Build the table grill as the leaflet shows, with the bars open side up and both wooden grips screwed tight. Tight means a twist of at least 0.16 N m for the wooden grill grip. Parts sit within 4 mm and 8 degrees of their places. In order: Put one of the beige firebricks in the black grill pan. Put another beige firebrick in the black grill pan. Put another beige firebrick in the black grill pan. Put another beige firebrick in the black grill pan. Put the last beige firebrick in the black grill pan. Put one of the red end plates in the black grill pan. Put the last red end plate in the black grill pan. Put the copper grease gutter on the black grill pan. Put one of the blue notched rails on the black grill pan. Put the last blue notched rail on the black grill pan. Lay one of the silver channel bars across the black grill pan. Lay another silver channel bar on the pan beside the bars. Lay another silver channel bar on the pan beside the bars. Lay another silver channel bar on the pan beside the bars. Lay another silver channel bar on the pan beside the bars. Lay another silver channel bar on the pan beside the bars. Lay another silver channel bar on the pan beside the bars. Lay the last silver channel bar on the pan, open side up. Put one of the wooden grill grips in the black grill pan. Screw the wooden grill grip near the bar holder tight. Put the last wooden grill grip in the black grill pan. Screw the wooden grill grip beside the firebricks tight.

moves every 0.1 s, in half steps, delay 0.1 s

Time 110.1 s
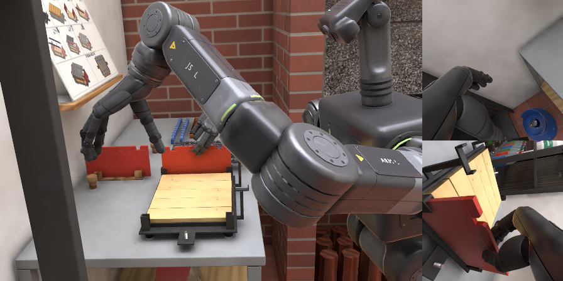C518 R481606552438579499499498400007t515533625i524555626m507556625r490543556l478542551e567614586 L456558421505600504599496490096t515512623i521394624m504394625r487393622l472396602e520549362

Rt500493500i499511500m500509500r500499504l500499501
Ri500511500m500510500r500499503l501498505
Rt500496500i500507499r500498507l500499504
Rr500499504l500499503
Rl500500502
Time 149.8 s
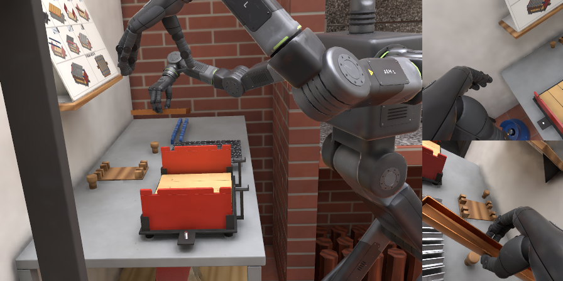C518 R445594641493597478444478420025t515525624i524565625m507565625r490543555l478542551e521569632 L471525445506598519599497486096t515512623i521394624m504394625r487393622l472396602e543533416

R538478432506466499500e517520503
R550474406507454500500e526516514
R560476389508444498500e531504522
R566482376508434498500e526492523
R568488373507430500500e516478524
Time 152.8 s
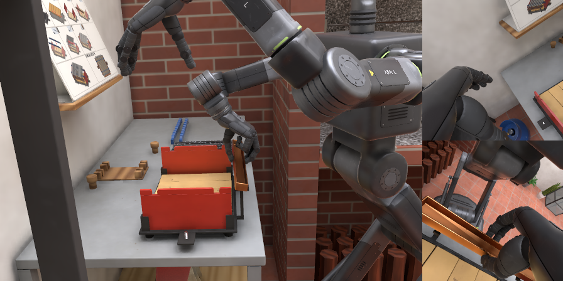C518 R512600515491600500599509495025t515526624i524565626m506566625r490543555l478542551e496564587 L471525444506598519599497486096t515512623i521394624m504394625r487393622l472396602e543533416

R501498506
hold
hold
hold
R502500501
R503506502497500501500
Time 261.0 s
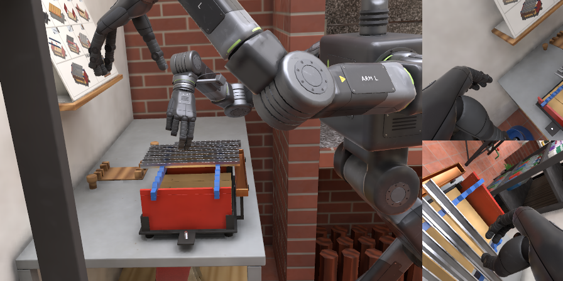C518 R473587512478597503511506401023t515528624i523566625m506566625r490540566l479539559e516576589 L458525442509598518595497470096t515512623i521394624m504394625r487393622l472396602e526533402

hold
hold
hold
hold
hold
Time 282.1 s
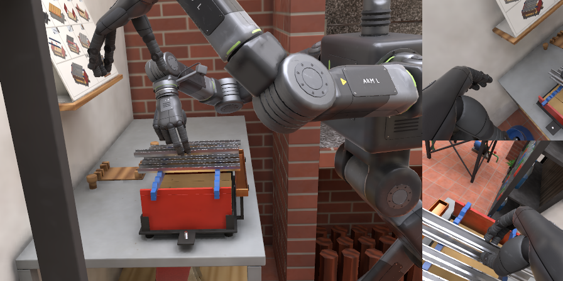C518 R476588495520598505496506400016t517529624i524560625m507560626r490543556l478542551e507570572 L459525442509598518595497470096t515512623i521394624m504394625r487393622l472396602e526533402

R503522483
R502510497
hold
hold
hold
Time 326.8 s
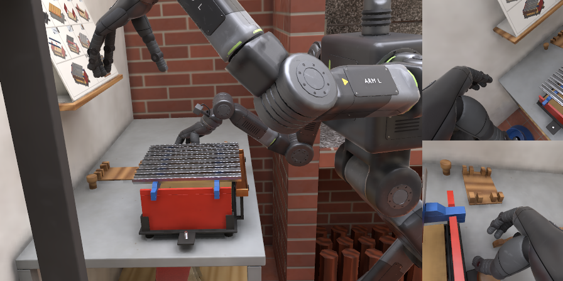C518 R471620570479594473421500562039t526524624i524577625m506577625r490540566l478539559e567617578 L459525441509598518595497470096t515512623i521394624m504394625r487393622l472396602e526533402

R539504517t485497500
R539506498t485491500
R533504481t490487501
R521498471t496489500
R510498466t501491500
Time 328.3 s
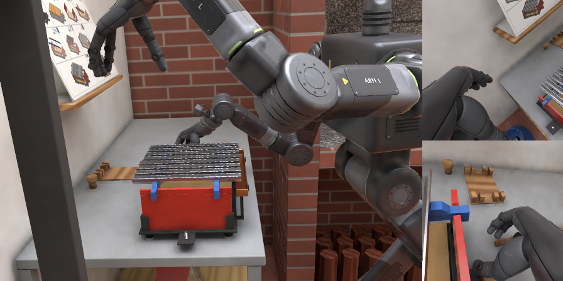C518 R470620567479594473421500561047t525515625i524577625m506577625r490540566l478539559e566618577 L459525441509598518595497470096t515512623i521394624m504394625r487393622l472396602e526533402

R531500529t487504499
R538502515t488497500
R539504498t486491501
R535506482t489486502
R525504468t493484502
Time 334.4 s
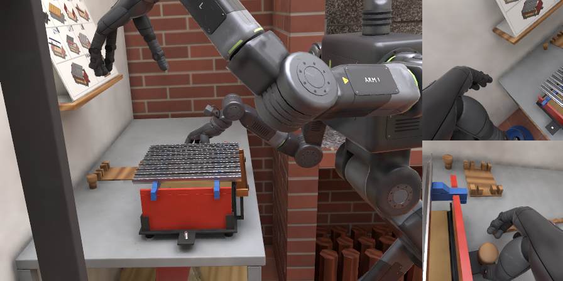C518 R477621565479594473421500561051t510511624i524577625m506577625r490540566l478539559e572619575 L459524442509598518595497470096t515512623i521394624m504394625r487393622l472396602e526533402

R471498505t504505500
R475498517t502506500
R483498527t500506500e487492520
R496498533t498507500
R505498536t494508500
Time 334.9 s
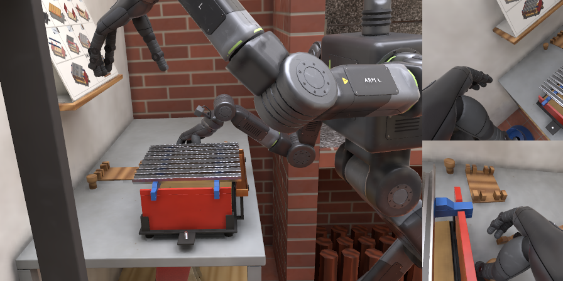C518 R470621567479594473421500561050t522513625i524577625m506577625r490540566l478539559e566618577 L459525442509598518595497470096t515512623i521394624m504394625r487393622l472396602e526533402

R519500533
R532502527
R539502513t487496500
R540504497t486491500
R533504481t489487501
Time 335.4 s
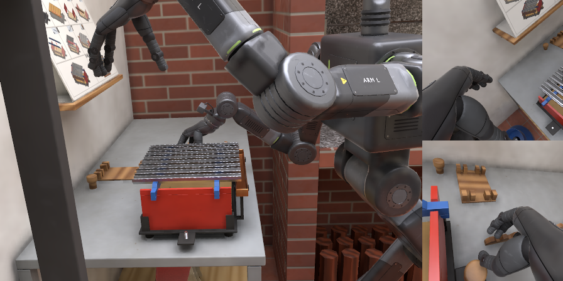C518 R475620573478594473422500562033t515529623i524577625m506577625r490540566l478539559e572618580 L459524443509598518595497470096t515512623i521394624m504394625r487393622l472396602e526533402

R524500470t496487501
R510498466t500490501
R498498466t504493500
R485500472t506497500
R477500481t507500500
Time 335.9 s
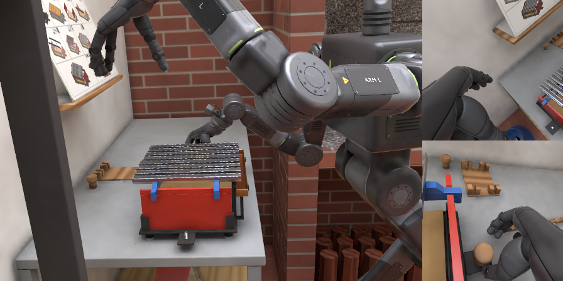C518 R478621567479594473421500561050t507512624i524577625m506577625r490540566l478539559e573619577 L459525442509598518595497470096t515512623i521394624m504394625r487393622l472396602e526533402

R472498492t506503500
R471498505t504505500
R475498517t502506500
R484498525t501507500
R494498532t499508500
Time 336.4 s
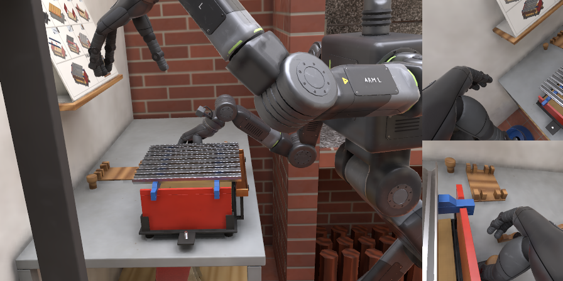C518 R471621565479594473421500561052t519511624i524577625m506577625r490540566l478539559e566618576 L459525442509598518595497470096t515512623i521394624m504394625r487393622l472396602e526533402

R505498536t495509500
R520498536t492508500
R531500529
R538502515t488498500
R540504497t487492501
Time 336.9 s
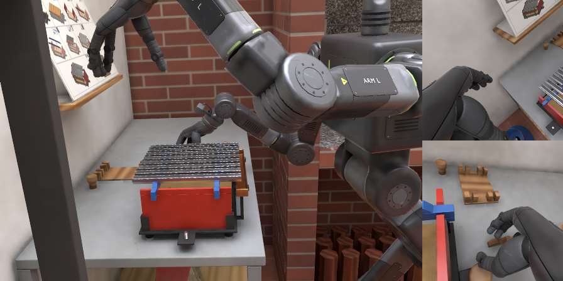C518 R472620572478594473421499562035t522527623i524577625m506577625r490540566l478539559e568618578 L459525442509598518595497470096t515512623i521394624m504394625r487393622l472396602e526533402

R534504479t490488501
R524500470t496488501
R514500464t500490501
R509498463t504492501
R510498469t506496500
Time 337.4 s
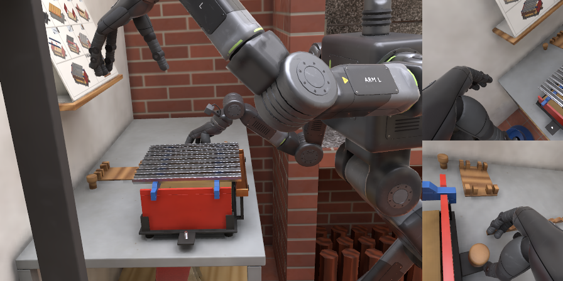C518 R479621569479594473421500561046t506516624i524577625m506577625r490540566l478539559e574619577 L459524442509598518595497470096t515512623i521394624m504394625r487393622l472396602e526533402

R511498479t506501500
R509500489t505504500
hold
hold
hold
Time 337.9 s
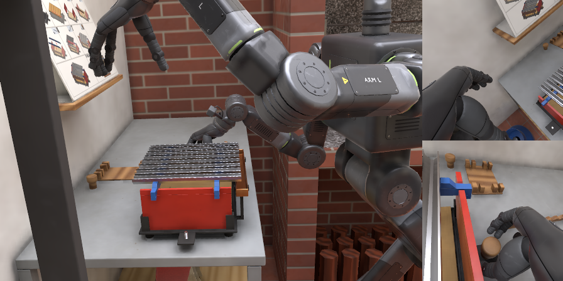C518 R480621564479594473421500561046t515516625i524577625m506577625r490540566l478539559e575620574 L459525442509598518595497470096t515512623i521394624m504394625r487393622l472396602e526533402

R503500499t500501500
R500500500
R492500502
R479498503
R475498503
R476498501e474496507
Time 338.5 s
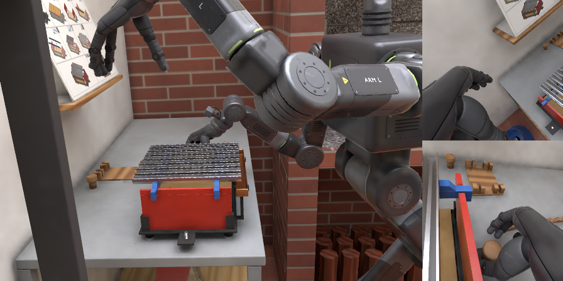C518 R478621564479594473421500561046t515516625i524577625m506577625r490540566l478539559e573619574 L459525442509598518595497470096t515512623i521394624m504394625r487393622l472396602e526533402

R473498505e476494508
R470498510
R474498519t499505499
R483498527t499507499
R495498535t497509499
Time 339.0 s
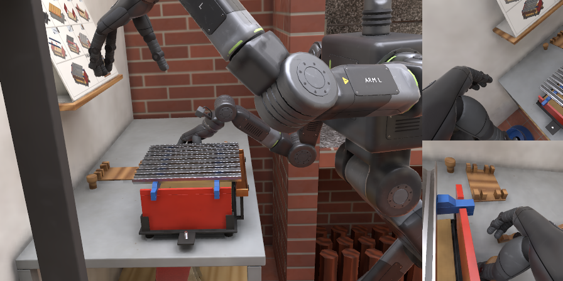C518 R471621565479594473421500561051t519511625i524577625m506577625r490540566l478539559e567618575 L459525442509598518595497470096t515512623i521394624m504394625r487393622l472396602e526532402

R506498539t493510499
R519498538t490508499
R530502531501498498500t488503500
R538504515t486496501
R540506497t486491501
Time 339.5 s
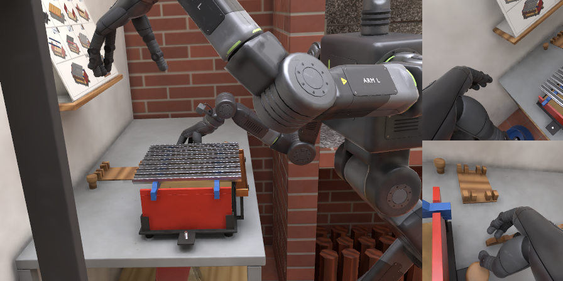C518 R474621573479594473421500562033t516529623i524577625m506577625r490540566l478539559e570618579 L459524443509598518595497470096t515512623i521394624m504394625r487393622l472396602e526533402

R532502480t490488501
R521498471t497490500
R509498468t502492501
R499498468t505495501
R485498474t507498501
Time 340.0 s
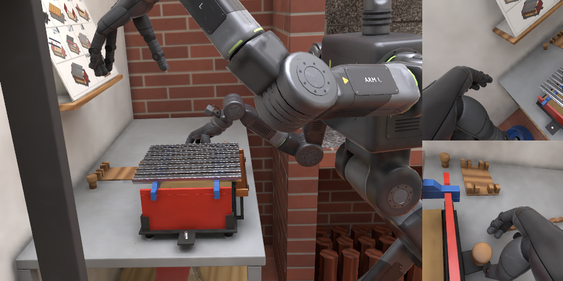C518 R478621567479594473421500561049t507513624i524577625m506577625r490540566l478539559e573619576 L459525442509598518595497470096t515512623i521394624m504394625r487393622l472396602e526533402

R476498482t507501501
R471498494t507503500
R471498505t505506500
R475498517t503507500
R481498526t500507500
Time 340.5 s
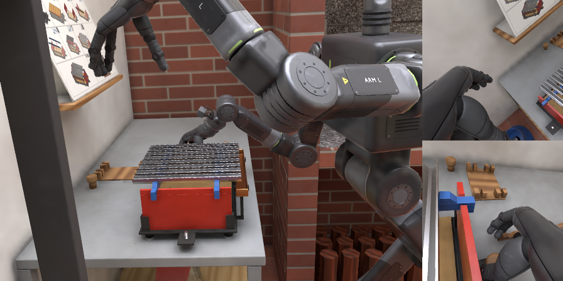C518 R472621565480594473421500561051t519511625i524577625m506577625r490540566l478539559e567618575 L459525442509598518595497470096t515512623i521394624m504394625r487393622l472396602e526533402

R493498533t498509499
R507498538t494509499
R521500534t492507499
R532502527t490502500
R539504513t487496501
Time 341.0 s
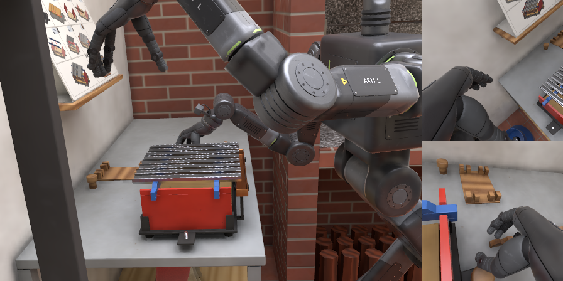C518 R472621572478594473421500562034t523528623i524577625m506577625r490540566l478539559e569618578 L459525442509598518595497470096t515512623i521394624m504394625r487393622l472396602e526533402

R539504498t486490501
R533504481t488486501
R524502470t495486501
R515500465t500489501
R509498463t504493501
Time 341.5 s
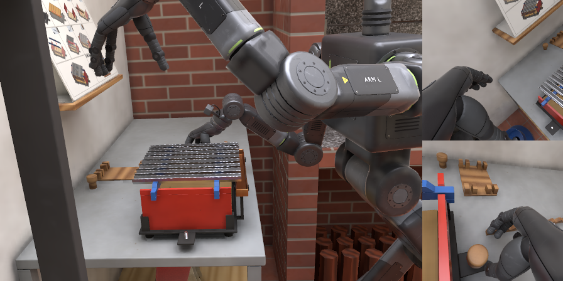C518 R479621568479594473421500561048t507514624i524577625m506577625r490540566l478539559e574619577 L459525442509598518595497470096t515512623i521394624m504394625r487393622l472396602e526533402

R509498470t505497501
R512498481t505502500
R511498490t505505500
hold
hold
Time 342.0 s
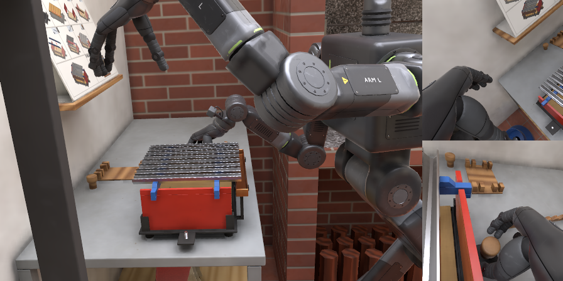C518 R480621564479594473421500561046t515516624i524577625m506577625r490540566l478539559e575620574 L459525442509598518595497470096t515512623i521394624m504394625r487393622l472396602e526532402

hold
R500498500500478500500e503492533
R499498502500454500500
R497498505500434500500
R495498504497424501500
R496498502497418501500
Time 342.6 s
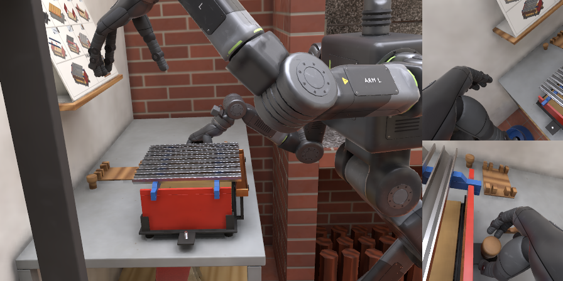C518 R480621564489594468405500532046t515516624i524577625m506577625r490540566l478539559e575615588 L459525442509598518595497470096t515512623i521394624m504394625r487393622l472396602e526533402

R497496501499420502500
R497494501499428502500
R497494501499440502500
R498496499499464502500
R501498498499484502500
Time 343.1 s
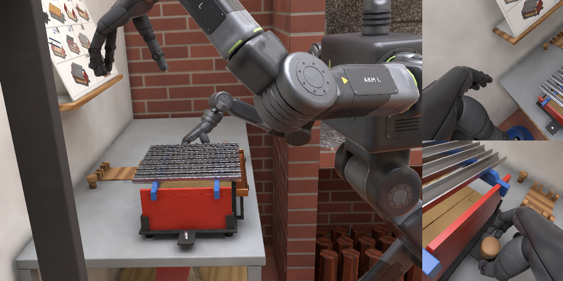C518 R480621564508594467403500477046t515516624i524577625m506577625r490540566l478539559e569607601 L459525442509598518595497470096t515512623i521394624m504394625r487393622l472396602e526533402

hold
R503496499500500500500
hold
hold
Rt500505500i500494500m500495500
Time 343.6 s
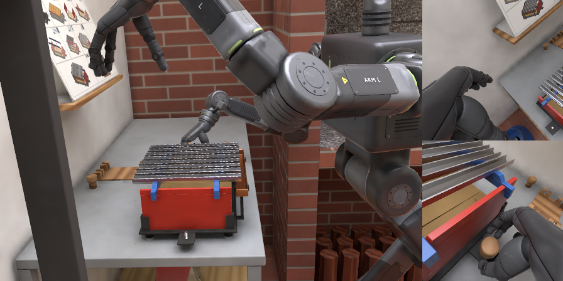C518 R480621564510594467405500470046t515516624i524577625m506577625r490540566l478539559e568606602 L459525442509598518595497470096t515512623i521394624m504394625r487393622l472396602e526533402

Rt500511500i500489500m500489500
Rt500511500i500488500m500489500
Rt500511500m500489500
Rt500498500i500497500m501500500
Rt501512497i499495498m500495498r500500499l500500499
Rt502524492i498489496m500490495r500500497l501500497
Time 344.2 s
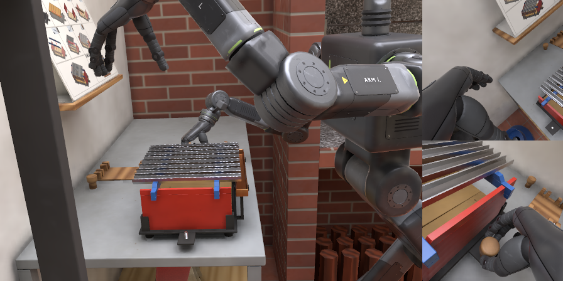C518 R480621564510594467405500470028t515524625i524566626m506567625r490540566l478539559e568606602 L459525442509598518595497470096t515512623i521394624m504394625r487393622l472396602e526533402

Rt503534487i497485494m499485493
Rt503532488i497485495r500500497l501501497
Rt503532488i497484495m499484494r500500497l501500498
Ri498484495l500500498
R500498500r500500497l500500498
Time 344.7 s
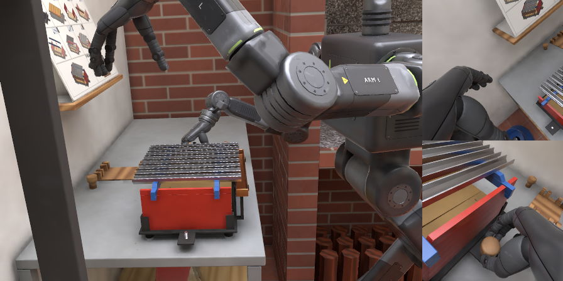C518 R480621564510594467405500470025t515526624i524565625m505567625r490540561l479540555e568606602 L459525442509598518595497470096t515512623i521394624m504394625r487393622l472396602e526533402

hold
Rr500501497l500501498
hold
R500498500500504500500
R503498499500520500500r500501498l500501498
R503498499500540500500e524522473
R504498500500558500500
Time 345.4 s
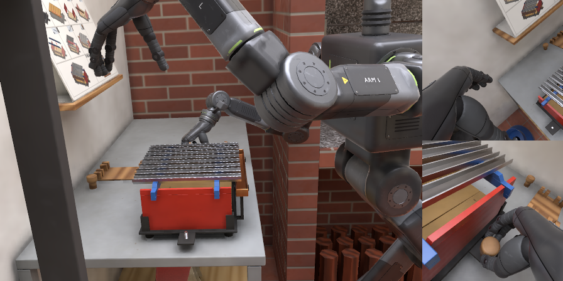C518 R480621564507594466402500478025t515526624i524565625m505566625r490542557l478541551e570608600 L459525442509598518595497470096t515512623i521394624m504394625r487393622l472396602e526533402

R506498499500570500500r499501499
R506498499500574500500
R506500499500576500500
R506500499501576498500
R506500499501574498500t510531488m500482492r500501500
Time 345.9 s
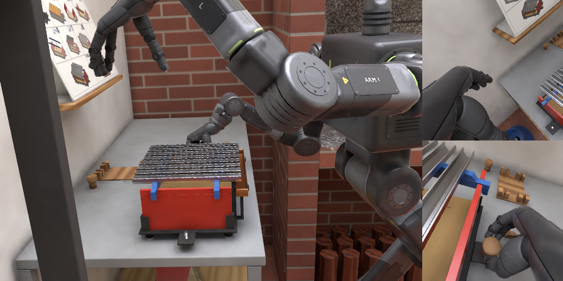C518 R480621563487594468407500536024t509527624i525565625m506568626r490542556l478542551e576616584 L459525442509598518595497470096t515512623i521394624m504394625r487393622l472396602e526532402

R504500500502568501500
R504500500502558501500t514530489m499480491
R504500500500536500500
Rt517529489i496484494
R502500501
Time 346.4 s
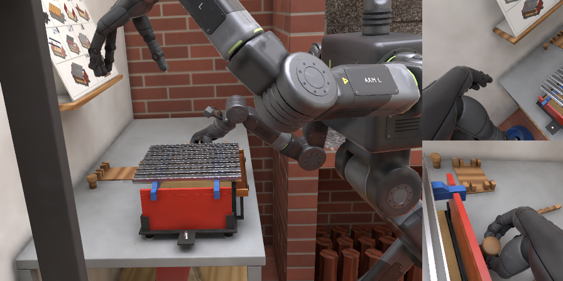C518 R480621564475594476431500573023t506529623i526565625m507569626r490543556l478542551e574620571 L459525442509598518595497470096t515512623i521394624m504394625r487393622l472396602e526533402

Rt520529489i496483494
hold
Rt511515496i497491497m499490496
Rt499500500i499500500m500500501
Rt500499500i500501500m500501500
Rt500499500i500502500m500502500
R503500499500502500500t501499500i500502500m500502500
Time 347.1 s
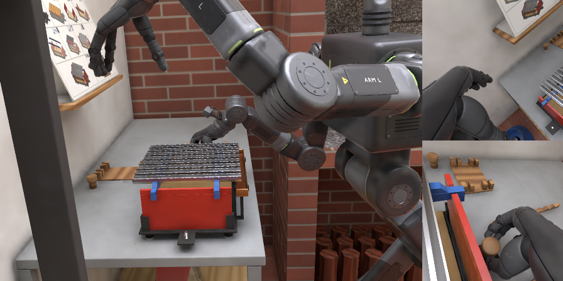C518 R480621564475594476432500573027t505526623i526567626m506570626r490543556l478542551e574620571 L459525442509598518595497470096t515512623i521394624m504394625r487393622l472396602e526533402

Rt501498500i500502500m500503500
Rt504491501i499509500m500507500r500498503l500499503
Rt506491501m500506499r500497504
Rt507494501i498506499m500503499r500498506l501498506
Ri499501500l500499504
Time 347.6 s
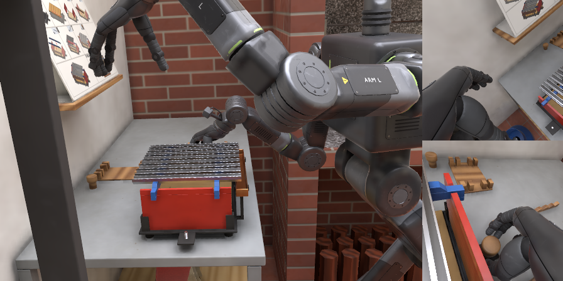C518 R481621564475594477433500574043t510518624i525576626m506577625r490541559l478541553e574620571 L459525442509598518595497470096t515512623i521394624m504394625r487393622l472396602e526533402

Rt503500500i499500500m500499500l500500503
Rt502500500r500500502l500500502
Rr500500502
Rr500500502
Rr500500502l501500501
hold
R500494500l501500501
R500490500
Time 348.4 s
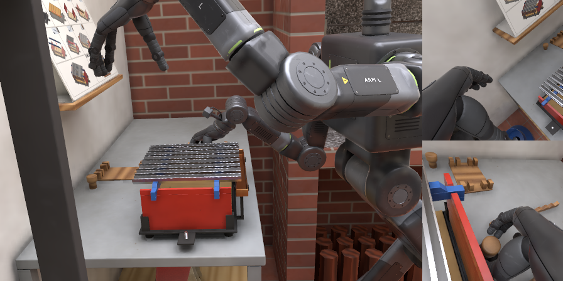C518 R480621564475594477433500574044t515517624i524576625m506576625r490540566l479539559e574620571 L459525442509598518595497470096t515512623i521394624m504394625r487393622l472396602e526533402

R502480501
R502470501
R502460501
R501452498
R503454499
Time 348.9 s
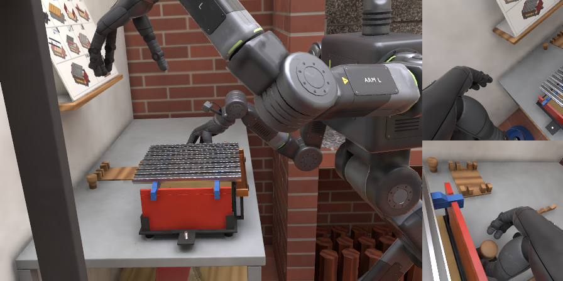C518 R480615564475594477433500574044t515517624i524576625m506576625r490540566l479539559e568620571 L459525442509598518595497470096t515512623i521394624m504394625r487393622l472396602e526533402

R502462501
R502476501
hold
hold
hold
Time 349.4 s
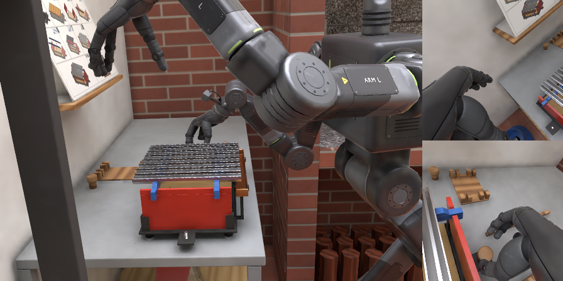C518 R480609564475594477433500574044t515517624i524576625m506576625r490540566l479539559e564619571 L459525442509598518595497470096t515512623i521394624m504394625r487393622l472396602e526533402

Re497496519
Re496486552
Re496476578
Re493468586
R502498501e493462583
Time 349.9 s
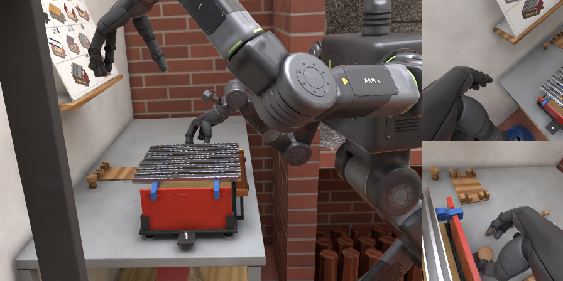C518 R480609564475594477433500574044t515517624i524576625m506576625r490540566l479539559e563617579 L459525442509598518595497470096t515512623i521394624m504394625r487393622l472396602e526533402

Re490458579
Re489452578
Re486450574
Re487452562
R502498501500500500500
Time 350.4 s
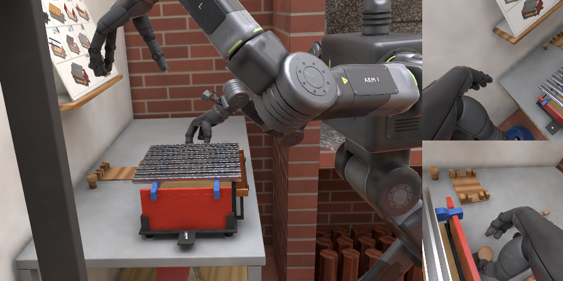C518 R480609564475594477433500574044t515517624i524576625m506576625r490540566l479539559e561606599 L459525442509598518595497470096t515512623i521394624m504394625r487393622l472396602e526533402

hold
hold
R498484499
R493466500500498500500
R485438502501496498500
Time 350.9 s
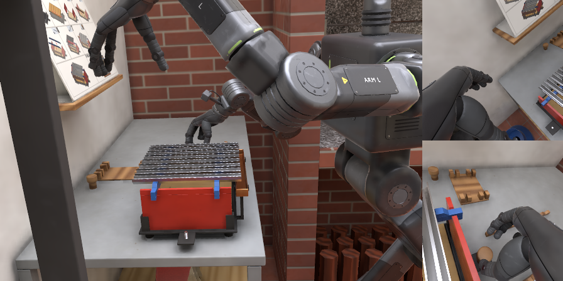C518 R480608564475594477433500574044t515517624i524576625m506576625r490540566l479539559e559602603 L459525442509598518595497470096t515512623i521394624m504394625r487393622l472396602e526533402

R476418504501494498500e433468501
R474416512502488497500
R476426520504480493500e451446528
R483448534505468492500e483430560
R489464547507460488500e511418580
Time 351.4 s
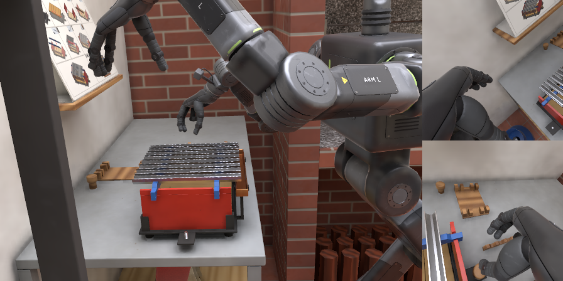C518 R474591566479595476427501568044t515517624i524576625m506576625r490540566l479539559e546594605 L459525442509598518595497470096t515512623i521394624m504394625r487393622l472396602e526532402

R490466560509454486500e522422573
R487456565507454488500
R482456559508458491500
R481464549509466494500
R484482533505478496500
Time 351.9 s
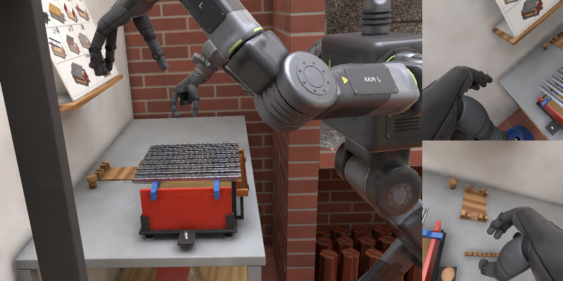C518 R471581581499598480406506535044t515517624i524576625m506576625r490540566l479539559e548575620 L459524442509598518595497470096t515512623i521394624m504394625r487393622l472396602e526533402

R490498520504486498500
R496504510
R501500503
hold
hold
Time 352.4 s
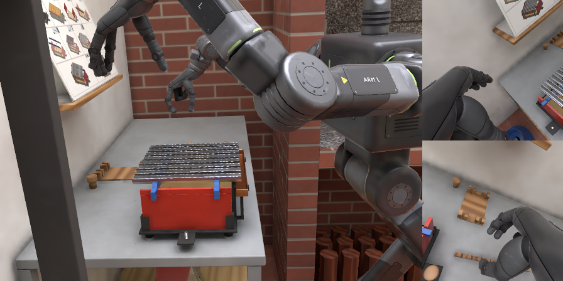C518 R469580586502598482404507527044t515517624i524576625m506576625r490540566l479539559e548574621 L459525442509598518595497470096t515512623i521394624m504394625r487393622l472396602e526533402

hold
hold
hold
R503498495
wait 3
R503496499
B501502509
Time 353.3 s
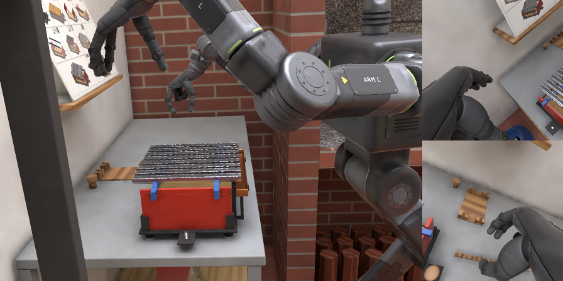C518 R469580585502598482404507527044t515517624i524576625m506576625r490540566l479539559e548574621 L459525442509598518595497470096t515512623i521394624m504394625r487393622l472396602e526532402

B502506525
B504511542
B505514554
B506516562
B506517564
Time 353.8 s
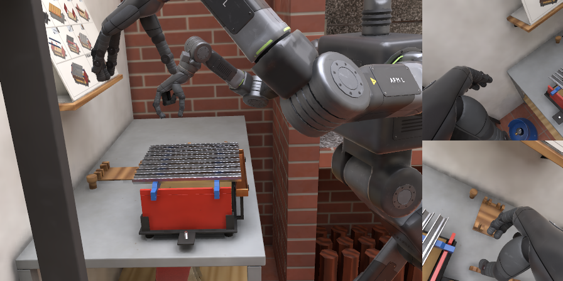C518 R457580562505598483401507513044t515517624i524576625m506576625r490540566l479539559e527574606 L467525419506598519599497484096t515512623i521394624m504394625r487393622l472396602e542533386

B505516561
B504513553
B504510541
B503506525
hold
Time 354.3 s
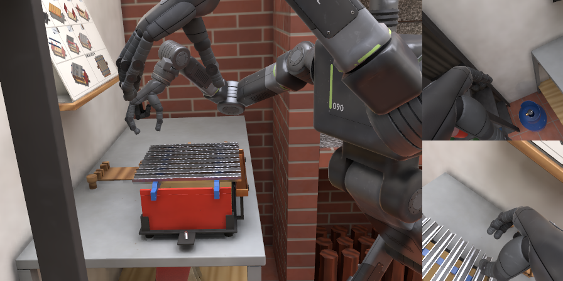C518 R447580528508598484400507494044t515517624i524576625m506576625r490540566l479539559e510574588 L484524389502598520600497502096t515512623i521394624m504394625r487393622l472396602e560533373

hold
hold
hold
hold
hold
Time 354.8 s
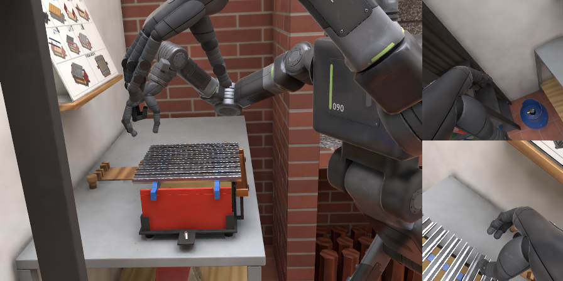C518 R446580526508598484400507493044t515517624i524576625m506576625r490540566l479539559e509574586 L485524388502598519600497504096t515512623i521394624m504394625r487393622l472396602e561533372

R492504505504498500500t500495500i500505500m500505500
R477514514509496501500t500490500i500510500m500510500
R456530524517492503500t500490500i500510500m500510500
R438542532525488506500
R422554541530484509500
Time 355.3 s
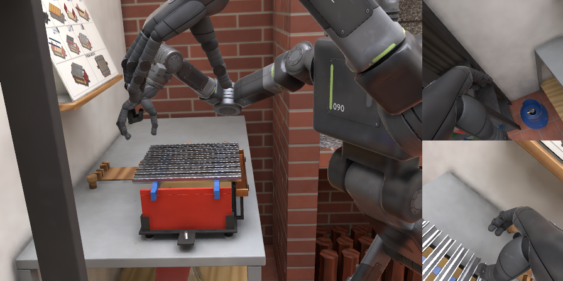C518 R440585529508599492401507490063t515508624i524586625m506586625r490540566l479539559e507573585 L485524388502598519600497504096t515512623i521394624m504394625r487393622l472396602e561532372

R415560545532482509500
R411564548533482511500
R411564548535482512500
R411564548535482515500
R411564548535482515500
